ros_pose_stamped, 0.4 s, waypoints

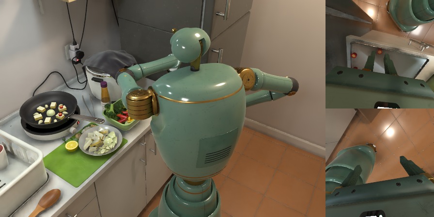R 182 -321 711, 0 0 -100, 0 -100 0, 110. L 426 -79 905, -1 0 -100, -53 85 0, 25. Base. Camera -798 551 1869, 71 -33 -61, -41 -91 1
right_pose: {position: {x: 0.1819, y: -0.3208, z: 0.7108}, orientation: {x: 1.000, y: 0.000, z: 0.000, w: 0.000}}
right_gripper: {position: 0.1100}
left_pose: {position: {x: 0.4265, y: -0.0788, z: 0.9054}, orientation: {x: 0.275, y: -0.961, z: 0.000, w: 0.004}}
left_gripper: {position: 0.0254}
base: {forward: 0.0000, left: 0.0000, turn_left: 0.000}

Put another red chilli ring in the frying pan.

left_pose: {position: {x: 0.4258, y: -0.0801, z: 0.8793}, orientation: {x: 0.275, y: -0.961, z: 0.000, w: 0.003}}
base: {forward: 0.0000, left: 0.0001, turn_left: 0.000}
